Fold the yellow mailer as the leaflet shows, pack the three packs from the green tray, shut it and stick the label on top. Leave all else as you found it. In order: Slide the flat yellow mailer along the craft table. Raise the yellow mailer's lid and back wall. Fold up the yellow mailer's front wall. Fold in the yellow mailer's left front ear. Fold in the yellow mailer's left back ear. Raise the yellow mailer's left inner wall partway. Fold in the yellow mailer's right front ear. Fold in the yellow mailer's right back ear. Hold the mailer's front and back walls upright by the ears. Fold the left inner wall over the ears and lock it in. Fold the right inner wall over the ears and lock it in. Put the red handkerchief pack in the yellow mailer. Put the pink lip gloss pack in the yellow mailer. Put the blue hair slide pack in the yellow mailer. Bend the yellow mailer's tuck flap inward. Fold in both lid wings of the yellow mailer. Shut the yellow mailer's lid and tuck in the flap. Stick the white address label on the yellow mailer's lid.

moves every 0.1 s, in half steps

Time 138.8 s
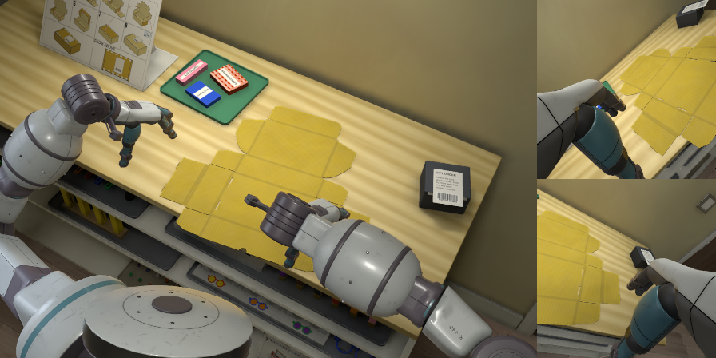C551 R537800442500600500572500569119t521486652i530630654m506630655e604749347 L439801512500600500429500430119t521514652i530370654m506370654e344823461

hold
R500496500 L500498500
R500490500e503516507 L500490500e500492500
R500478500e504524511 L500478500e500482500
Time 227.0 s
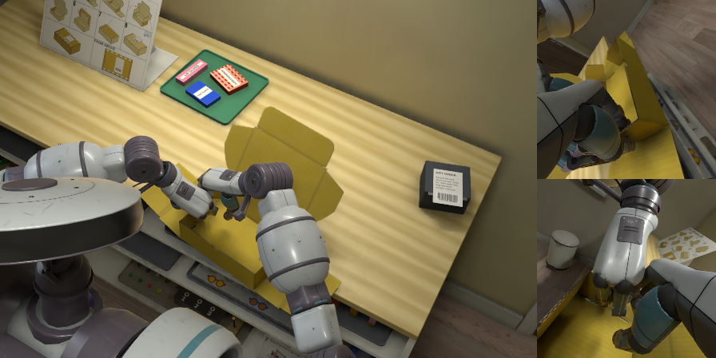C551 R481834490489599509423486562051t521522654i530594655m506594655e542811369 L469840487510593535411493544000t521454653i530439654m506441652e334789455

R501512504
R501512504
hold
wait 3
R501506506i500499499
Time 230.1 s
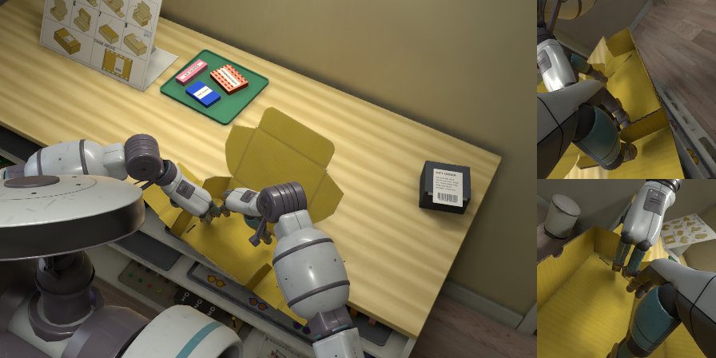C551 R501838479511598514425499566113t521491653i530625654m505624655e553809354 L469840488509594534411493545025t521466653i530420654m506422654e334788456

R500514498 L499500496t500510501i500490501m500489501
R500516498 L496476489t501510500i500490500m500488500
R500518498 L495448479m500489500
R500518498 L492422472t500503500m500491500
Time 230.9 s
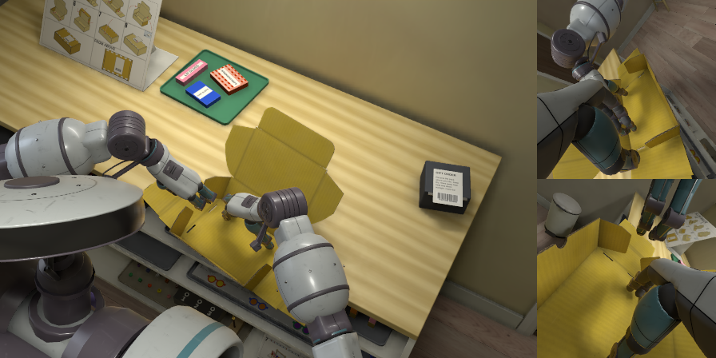C551 R501843479510598514425499566116t521489653i530626654m505626655e552810353 L463814484509594534411493545047t522476653i530409654m506407654e329778459

R500510498 L463448528
R500514498e491510492 L479472519
R500516498e491510494
R500518500 L500502500
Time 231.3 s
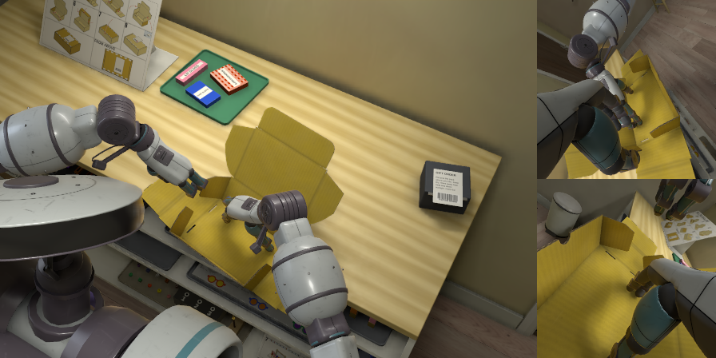C551 R501845479510598514425499566116t521489653i530626654m505626655e551812352 L459809487509594533411493545047t522476653i530409654m506408654e325773460

R500516500
R500516500
Rt501501500
hold
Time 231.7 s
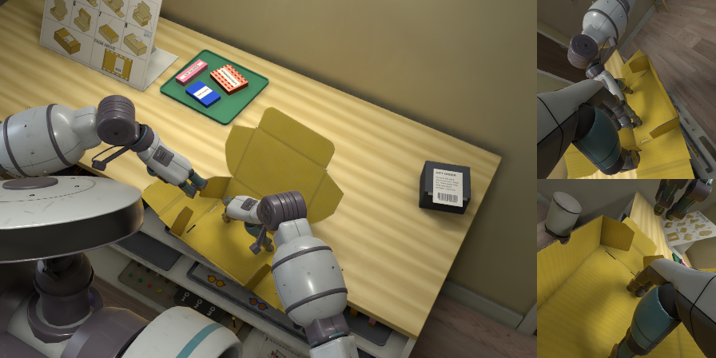C551 R501845478511598514425499566117t520489652i529626654m505626655e551812352 L459809487509594534411493545047t522476653i530409654m506408654e325773460

Rt502502501
hold
hold
Rt503503501
Ri501499501
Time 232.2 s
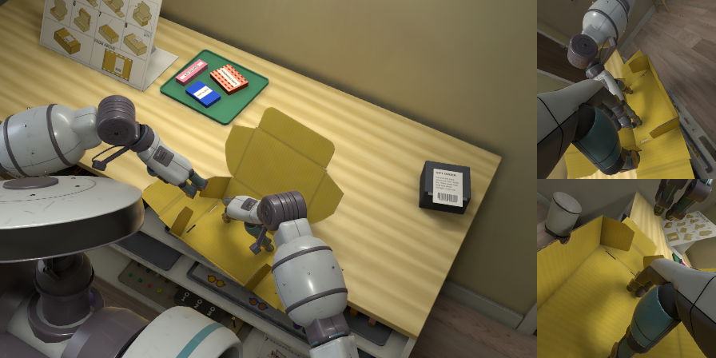C551 R501845478510598514425499566116t520489653i529626654m505626655e551812352 L459809487509594534411493545047t522476653i530409654m506408654e325773460

L501500504
L501500506
Rt503503501
hold
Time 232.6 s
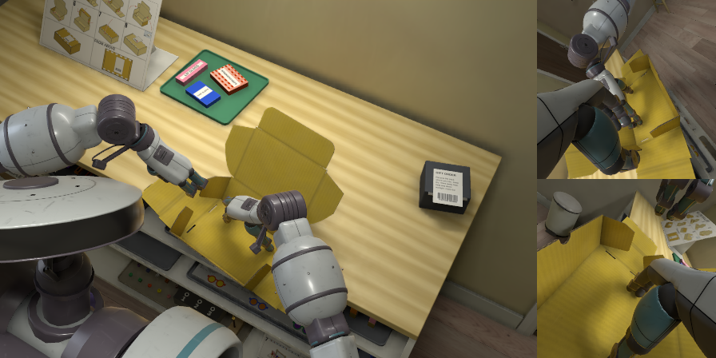C551 R501845479511598514425499566116t521489653i530626655m505626655e551812352 L459808488509594534411493545047t522476653i530409654m506408654e325773461

Rt504503501
Rm501501500
R506516511500494502500t504504501
R517516531500486502500
R529516547502480500500
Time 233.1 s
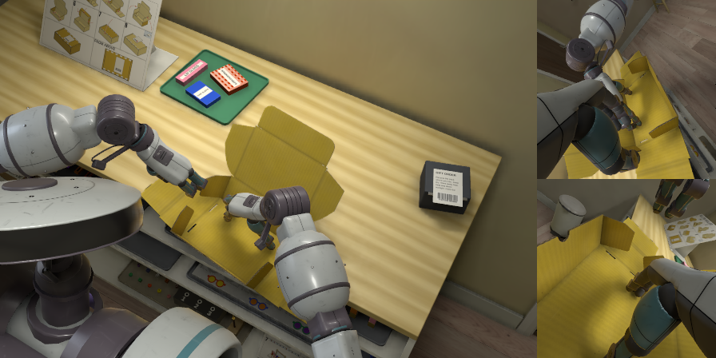C551 R503845482510599514421499561118t526488652i531626655m506627655e552810355 L459808487509594534411493545047t522476653i530409654m506408654e325773461

R532518554502478500500t498506501
R526518543502482502500t497506501m499500500
R515516523502490502500t495507501i499500500
R507516507
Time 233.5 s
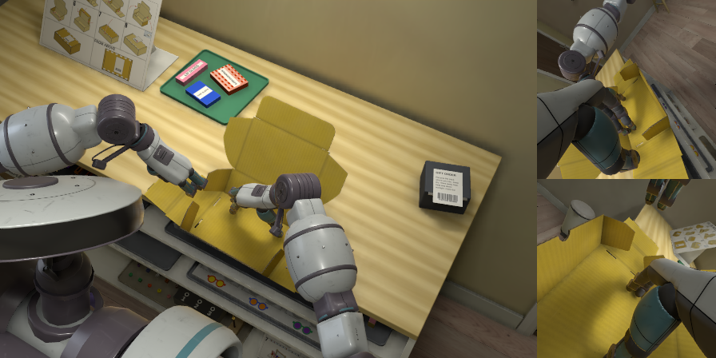C551 R507845488509599515415500553118t526489652i531627655m505627655e553806363 L459809488509594534411493545047t522476653i530409654m506408654e325773461

Rt494507501
Rt493507501
L505504509497502495500t500497500i500502500m500504500
R500518502502494502500t494506501 L507506519490502488500t500495500i500504500m500505500
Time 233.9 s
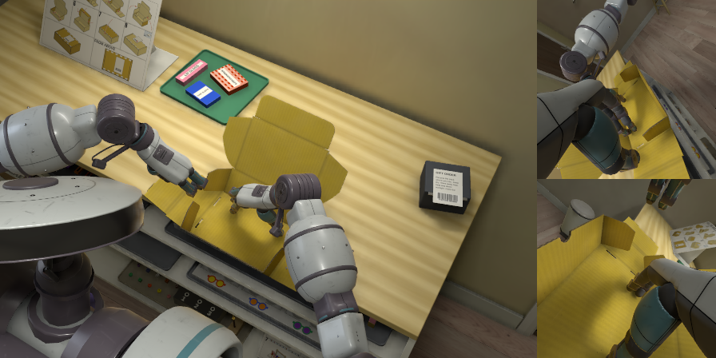C551 R507845488509598515416499554117t523489652i530627654m505627654e553806363 L460809488511594532411495545044t522474653i530410654m506410655e325773460

R498518502502492502500i500498500m501499500 L507508532485504479500m500505500
R498516502502492502500i500498500 L510508540482506473500t500499500i500499500m500501500
R497504495502492502500 L511510542480506470500t500493499i500503500m500502500
R498482488 L511510542478504470500t500499500i500500501m500501500
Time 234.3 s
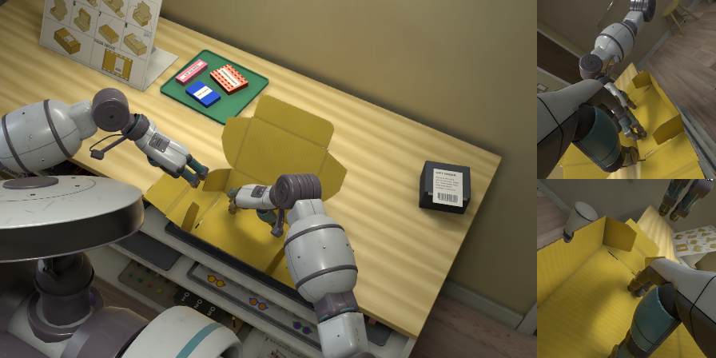C551 R506844487508598516414499550114t519491653i529626654m506626654e553806363 L463810495529594519414518548035t522469653i530413654m506414654e324776458

R497474471500494502500i502498501 L511510542478504470500t500498500i500501500
R492482448500494502500t501499500 L511508542479504468500t500502500i500501500
R491508444t503496500i500501500 L510512538481506469500
R494524465t503496500i500501500 L510514538481506469500
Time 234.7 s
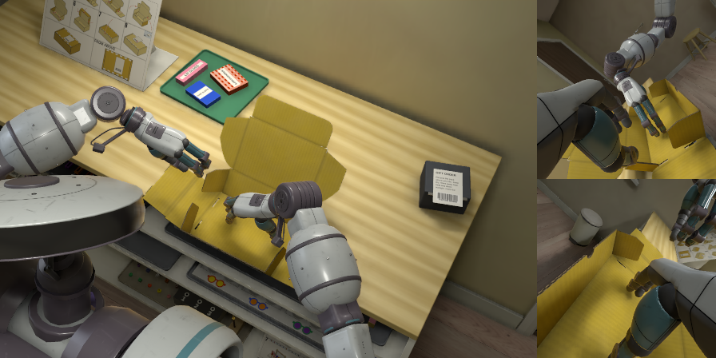C551 R505842479507598516412498548114t520491653i530626655m506626654e556806356 L466811503550587503422543546035t522470653i530414655m506414654e328784455

R500528490 L512514540480504470500
R498534500t501499500 L513516543478504470500e550548494
R500526502 L513516543478506470500e557544497
L514520541480506470500
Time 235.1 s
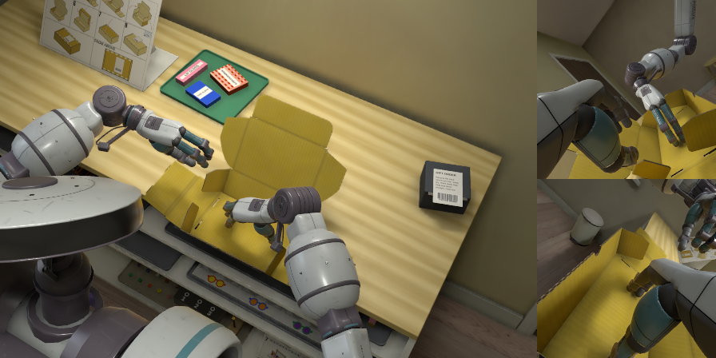C551 R504845478507598516412498548117t520488652i529626655m506626654e556807354 L469813510567573488436565540035t522470653i530414655m506414654e338794453

R502524500t502502501m499501500 L518532537483504477500
L525556530488502486500
L529568523495500493500
Rt502504501i501498500m500499500 L526568514498500498500
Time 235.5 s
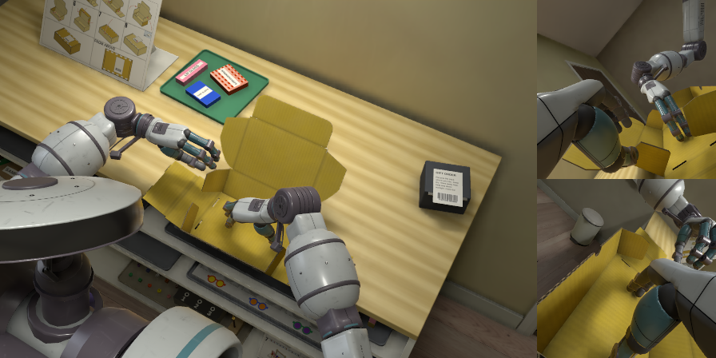C551 R504845478507598516412498548117t520488652i529626655m506626654e556807354 L474824515574565482443574536036t522470653i530414655m506414654e352802452

Rt502508502i501496501m500498500 L519548509
L511524506
Rt502507502i501496501
Rt502505502i501497501
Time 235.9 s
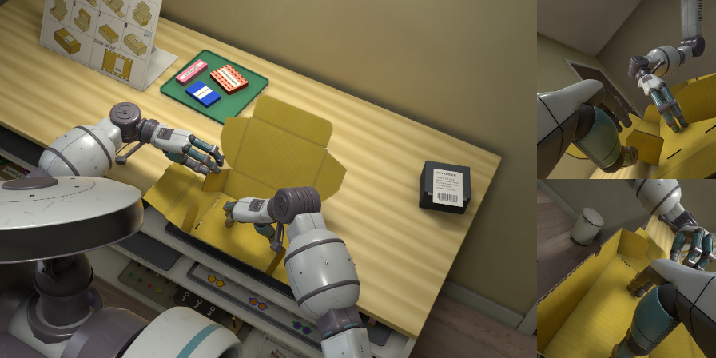C551 R504845478507598516412498548117t520488652i529627654m506625654e556807354 L476828515574565482443574536036t522470653i530414655m506414654e356804452

Rm500500501
Rt502504501i501498501m500501500 L505500497498498502500
Rt502503501 L512496488493498505500
Rt502505501 L520496479489498508500e486496500
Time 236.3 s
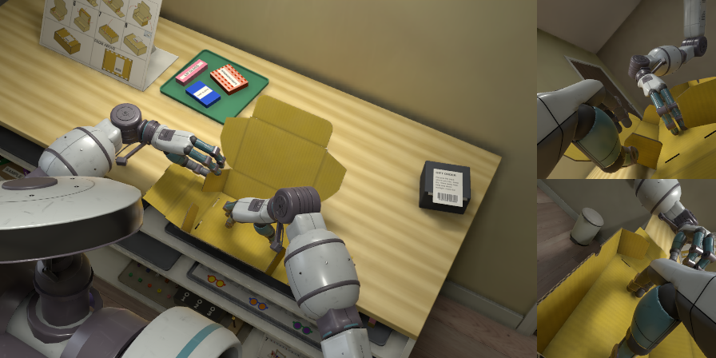C551 R504845478507598516412498548117t519488652i529626655m506625654e556807354 L477828514573566481442574535036t522470653i530414655m506414654e355804451

Rt502504501 L525496472486496510500e486494500
L527500470486496512500
Ri501499500 L531504471488496512500
Rt502503501 L533512471491498509500
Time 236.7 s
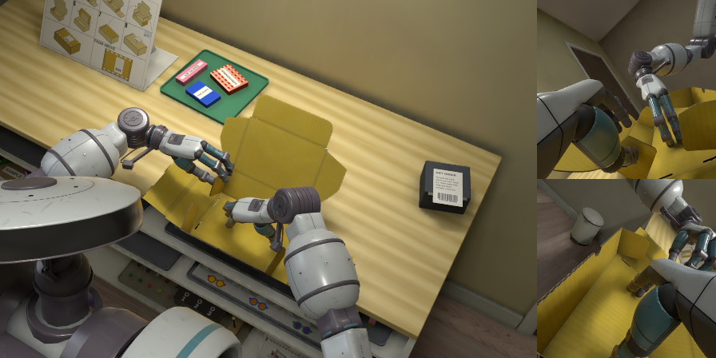C551 R504845478507598516412499548117t519488652i529625655m506625654e556807354 L481827507567570477435571526036t522470653i530414655m506414654e353803451

L533518473495498505500
L534520479499498504500
L537522484501498504500
L540522490499496504500t500500501
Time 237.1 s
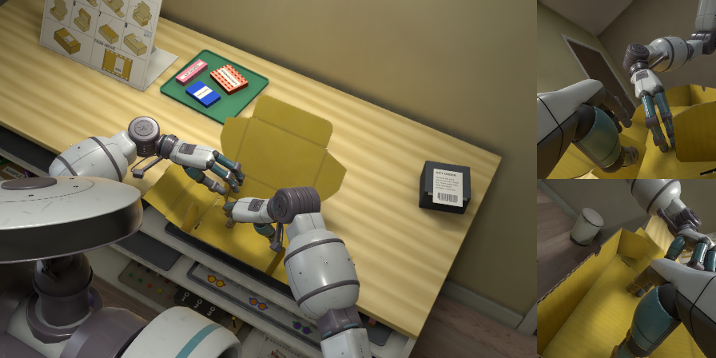C551 R504845478507598516412498548117t519487652i529624655m505625654e556807354 L488831502565572477432569525036t522470653i530414655m506414654e355806450

L541524497499496504500
L540524504501498504500e525504510
Ri501502499 L535522508501498504500e524500512
L511506508500500500500
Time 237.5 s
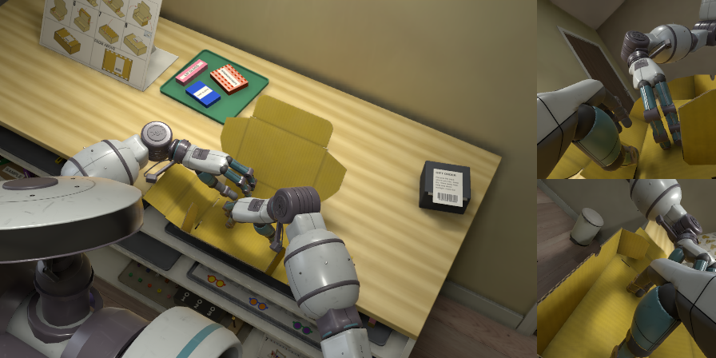C551 R504845478507598516412498548117t519487652i529624655m505625654e556807354 L496836502563574478430567523036t522470654i530414655m506414654e360807451

L469484501499502496500
L434466510499504494500t499500499
L416458531497504491500
R504524501 L409460538497502491500e448478498
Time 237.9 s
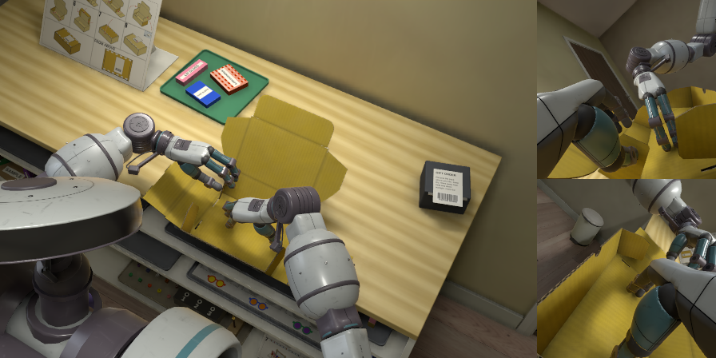C551 R504845478507598516412498548117t519487652i529624655m505626654e556807354 L483828505567571476433571524035t521470653i530414655m506414654e354805450

L399472524497496491500e428480482
L389478510497494491500e414482466
L384480504497492491500e412484457
L384480502497492493500
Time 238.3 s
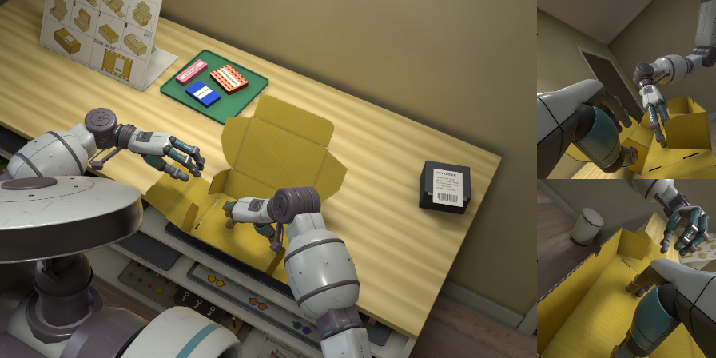C551 R504845478507598516412498548117t519487652i529624655m505626654e556807354 L460823507571567479436574520036t521470653i530414655m506414654e338801445

L387484500497492493500
L389496496497494493500
L390520488e435482453
L407548485498498498500e452488458
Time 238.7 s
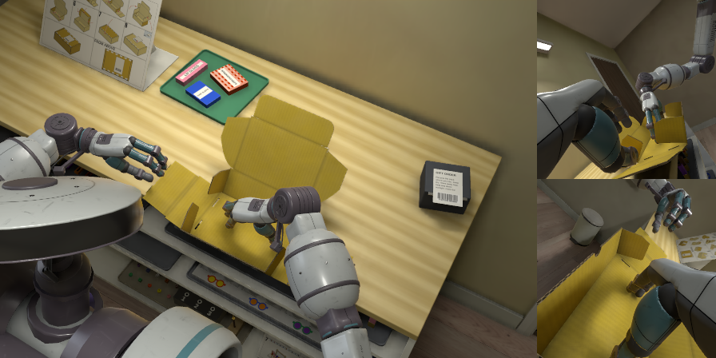C551 R504845478507598516412498548117t519487652i529624655m505626654e556807354 L437824506574564481438577516036t521470653i530414655m506414654e322797435

L429574488e477504466
L472578483e502520474
L522562475e517526484
L553522472
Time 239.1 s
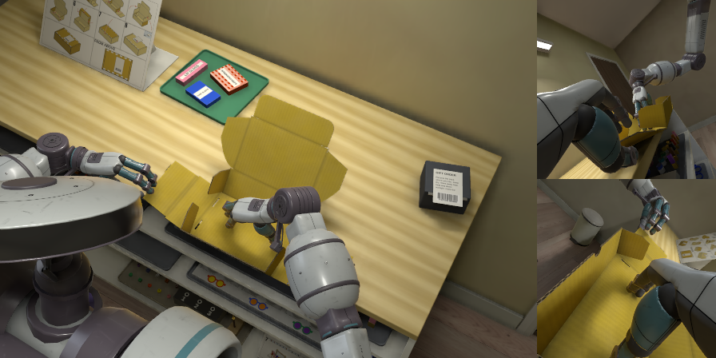C551 R504845478507598516412498548117t519487652i529624655m505626654e556807354 L433836502575563481439577516036t521470653i530414655m506414654e320800429

L555480472499500506500
L546446477501500508500
L544424479503500509500e473466516
L549422475503500509500
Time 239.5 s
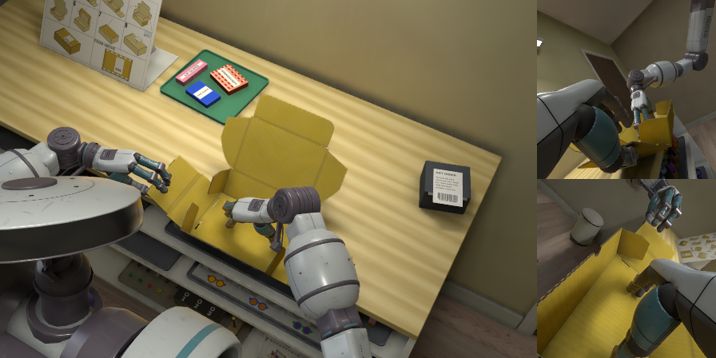C551 R504845478507598516412498548117t519487652i529624655m505626654e556807354 L444825496572567482435574517036t521470653i530414655m506414654e319798430

L555426472501500508500t501500500
L564438468501500508500
L573446463501500508500e503478531
L579458460501500508500e511484534
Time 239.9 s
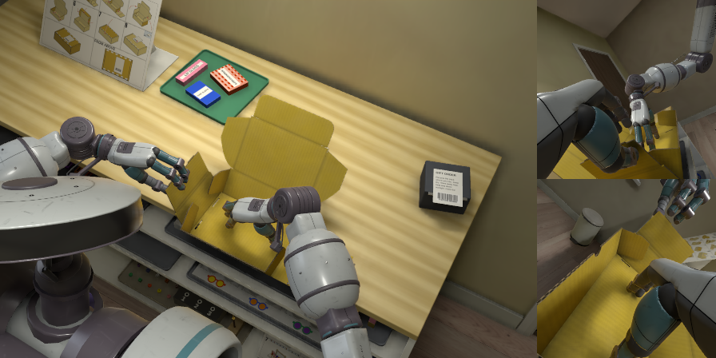C551 R504845478507598516412498548117t520487652i529624655m505626654e556807354 L457812488567572483430569518037t521471653i530414655m506414654e317792436

L584470459501500508500e519492533
L582484457t500498500e528504529
L577494460502500502500
L544500479
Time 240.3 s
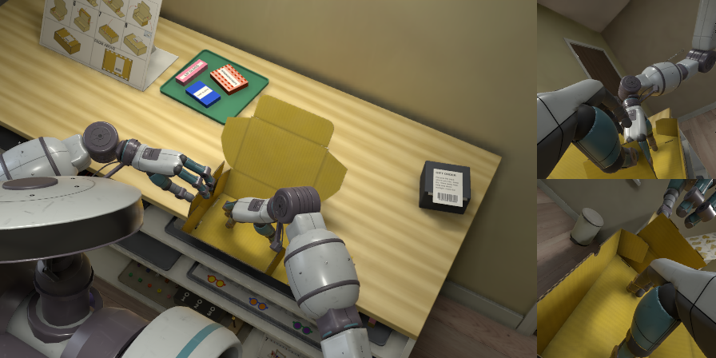C551 R504845478507598516412498548117t519487652i529624655m505626654e556807354 L472809480564575484428566519038t521472653i530414655m506414654e322791442

L492498509t501497500
L446498536499500496500t501496500
L419506548497500493500
L413514551497500493500e470494471
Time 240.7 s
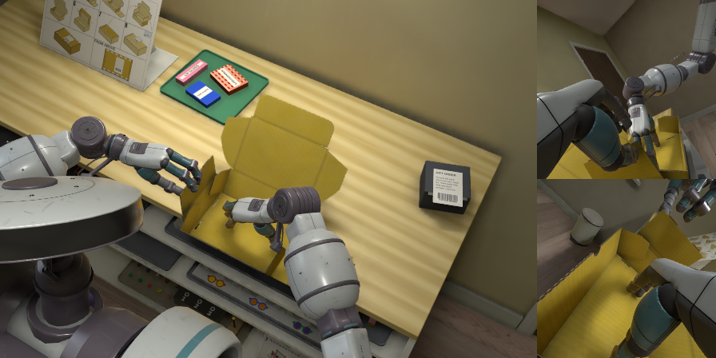C551 R504845478507598516412498548117t519487652i529624655m505626654e556807354 L461809486566573483429569518035t522469653i530414655m506414654e319791439

L412518553497500491500e474492475
L426502547t499500500
L446478534499500496500t500501500
L470466522
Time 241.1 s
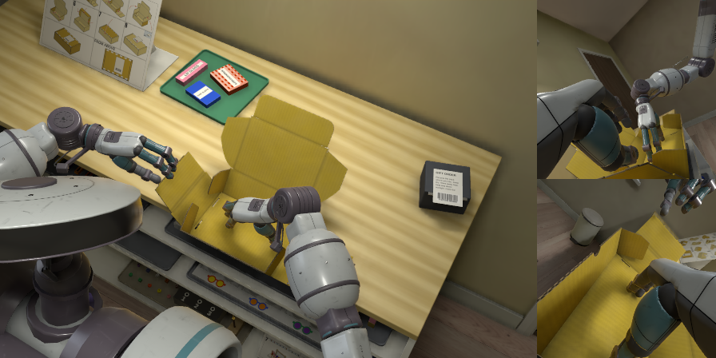C551 R504845478507598516412498548117t520487652i529624655m505626654e556807354 L447807494570570483432572517035t521469653i530414655m506414654e313789435

L488480510t500501500
hold
hold
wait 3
L504504503
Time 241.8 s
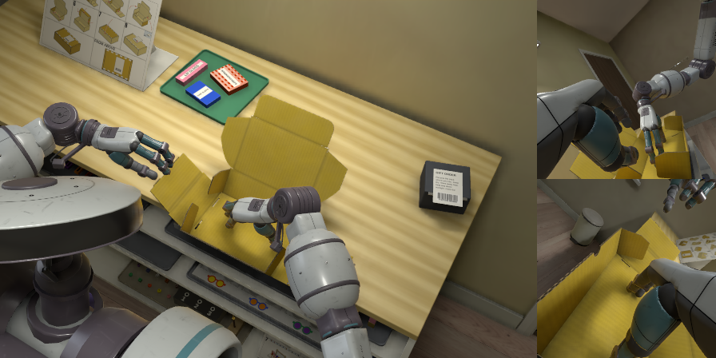C551 R504845478507598516412498548117t519487652i529624655m505626654e556807354 L446805495569570483432572517035t521470653i530414655m506414654e312787436

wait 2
L501502504
hold
R504520501
R504496501
R504464499
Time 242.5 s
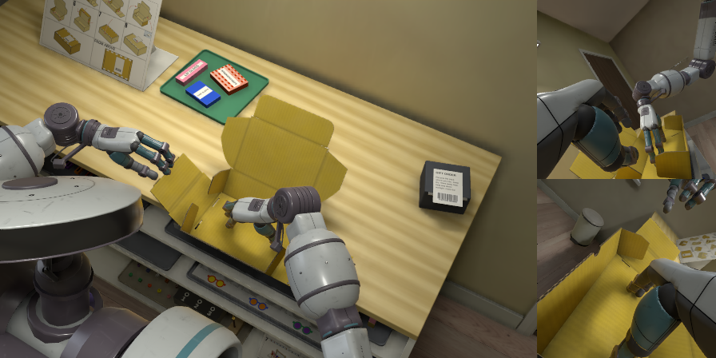C551 R504844478507599516412498548116t520488652i529624655m505626654e556807354 L447806495569570483432571517035t521470653i530414655m506414654e313787436

R505426495
R504404490t501500500
R502434490t500499500
hold
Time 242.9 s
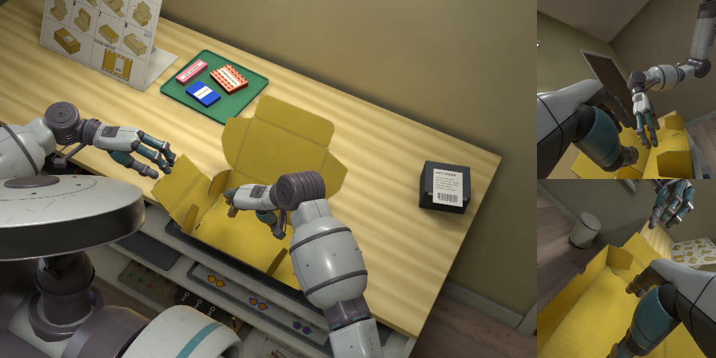C551 R505829477507598517412498548113t521490653i530621656m505626654e560802356 L447805495569570483432572517035t521470653i530414655m506414654e313787436

hold
R500506500
hold
hold
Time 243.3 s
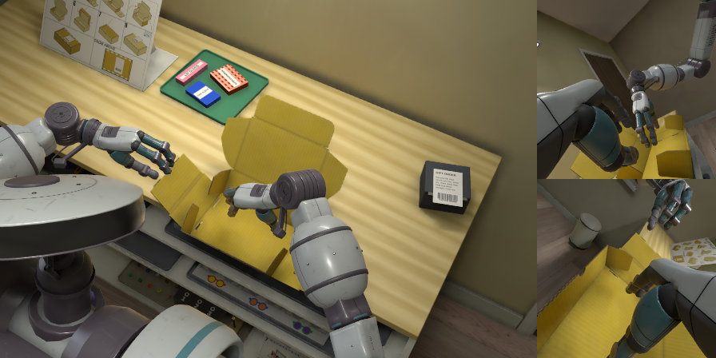C551 R505829477507598516412498548113t521489653i530621656m505626654e560802356 L447805495569570483432572517035t521470653i530414655m506414654e313787436

R498502498
R497502493
hold
hold
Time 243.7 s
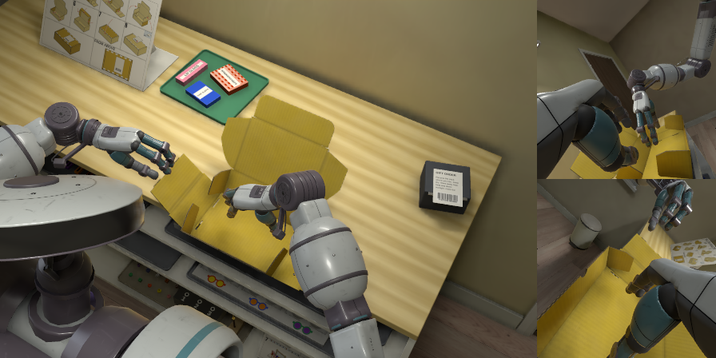C551 R505829476507598516412498548113t521490653i530621656m505626654e560803356 L447805495569570483432571517035t521470653i530414655m506414654e313787436

hold
R503456494499502504500t500503500m500497500 Lt500503500i500497500m500497500
R510418489499504508500t500507500i500501498m500493500 Lt500506500i500494500m500494500
R518422491495510517500t500509500i500497498m500490500
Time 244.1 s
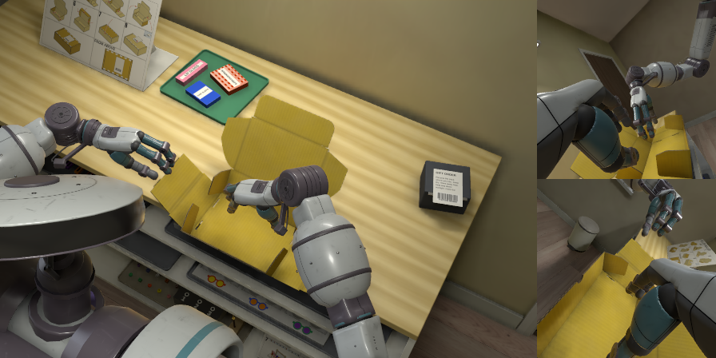C551 R505823475505599516413497548110t521492653i530621656m505624654e562800356 L447806495569570482432572517039t521472653i530412655m506412654e313787436

R523464496492518527500t500505500i500494499m500495500
R524488500491522533500t500505500i500498499m500495500
R526492502491522533500t500504500i500496500
R524498502491520533500t500504500i500498500m500498500
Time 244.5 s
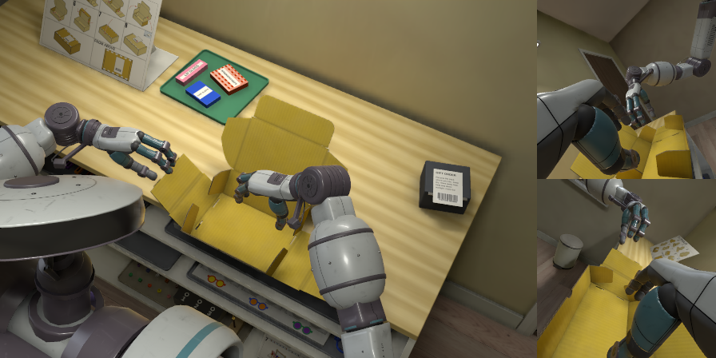C551 R509815474488599512421484559095t521500653i530617654m506615654e562802352 L447806495569570483432572517047t521476653i530408655m506408654e313787436

R524498502491520533500t500513501i500491501m500495500
R524498500491520533500t500502500i500498500m500499500
R524496500491522533500t500497500
R524500500491522531500
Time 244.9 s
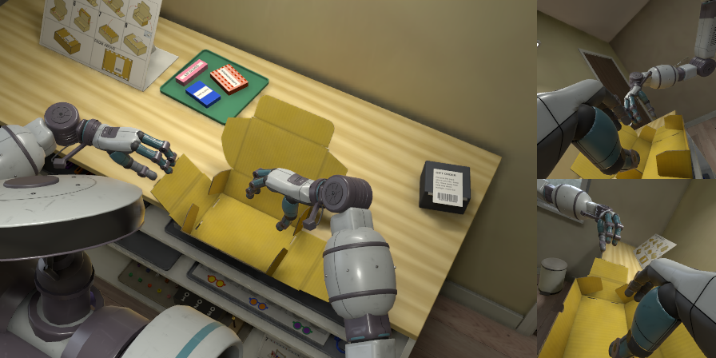C551 R513814474464593508438470573086t521506654i530612655m506613654e560805347 L447806495569570483432572517047t521476653i530408655m506408654e313787436

R524500502491522531500
R524498502493520531500i500501500
R522498500493520533500
R522498500491522533500
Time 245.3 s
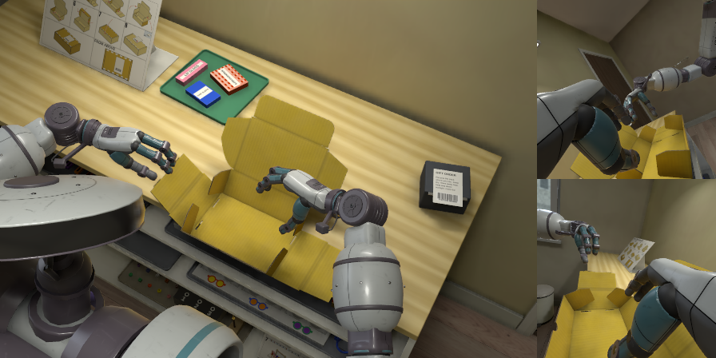C551 R517813474446583510458462582090t521503654i530613655m506613654e557809342 L447806495569570483432571517047t521476653i530408655m506408654e313787436

R522500500491522533500 L502502498500502502500
R522500500491522531500 L521506497502502512500
R522500500491520531500 L541510497504504523500
R522498500493520533500 L560512493507504532500
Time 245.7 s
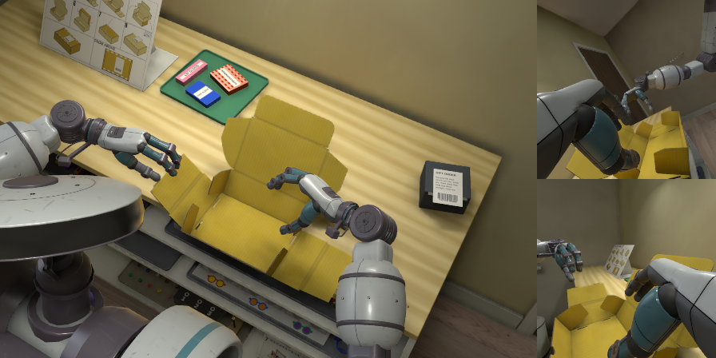C551 R521811474430570515480461590090t521503654i530613655m506613654e553814336 L450807495563575483427566519047t521476653i530408655m506408654e314785440

R523500498493522533500 L568514493508506536500
R521502497491522533500 L570516491508506538500
R521500497491522531500 L568514491508506538500
R520500499491520531500 L568516491510504538500
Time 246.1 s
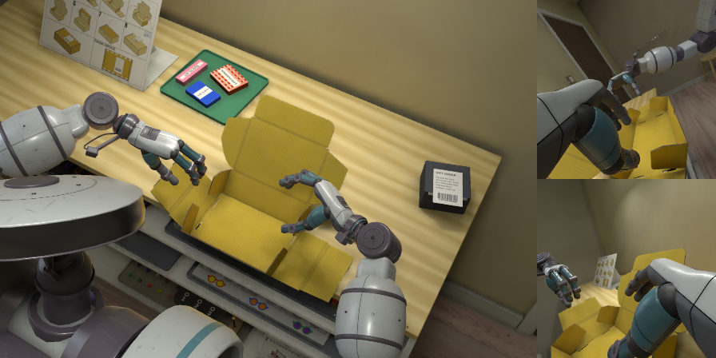C551 R525811474418553523503464593090t521503654i530613655m506613654e548818331 L463811493541590485414544526047t521476653i530408655m506408654e324780454

R521500497493522533500 L570516493510504538500
R516504499493522533500 L572518491510506538500
R511512498491522533500 L572520491508506538500
R504520501491520531500 L572532491502506535500
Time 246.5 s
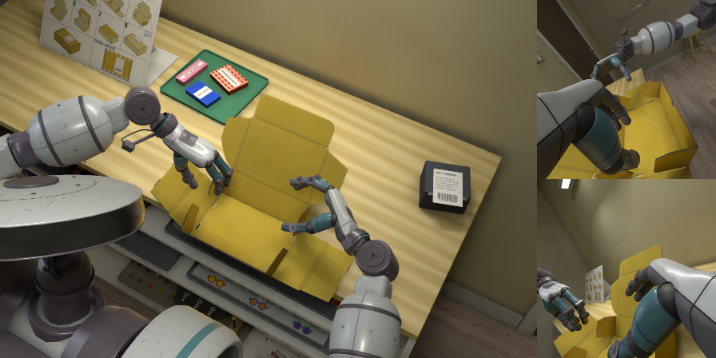C551 R528811474412535533524473593090t521503654i530613655m506613654e541822325 L477815491515598491407517532047t521476653i530408655m506408654e342779467

R496528501491520531500 L568552493497504532500
R489536502493522533500 L556574495486502522500e588522522
R489534502493522533500 L541582498480500513500
R490530500493520529500 L528588501477500506500
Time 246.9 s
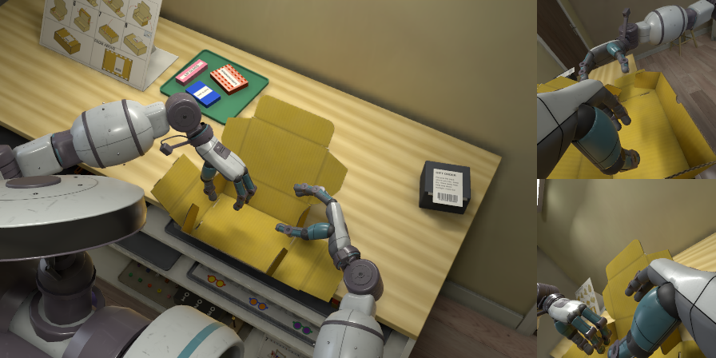C551 R527815475412519543541484590090t521503654i530613655m506613654e531828320 L487826490498599485406503534047t521476653i530408655m506408654e361784472

R492522501494516523500 L523584498477498502500
R496514499496508514500 L516570499484498501500
L508550499
L504536501498500500500
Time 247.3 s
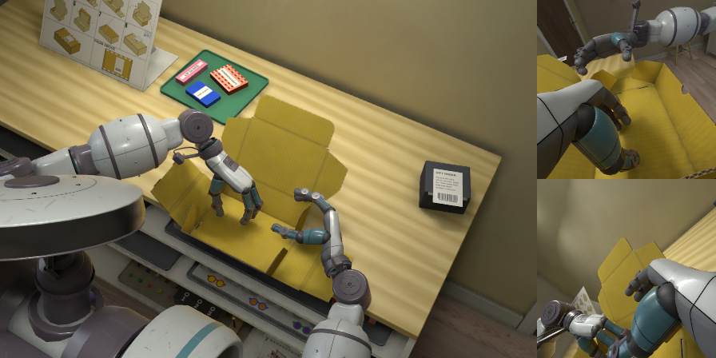C551 R526819476414508551550493586090t521503654i530613655m506613654e525830318 L491843489496596471406505532047t521476653i530408655m506408654e369790470

R498502500 L500534500
L498528498
hold
Lt498499500
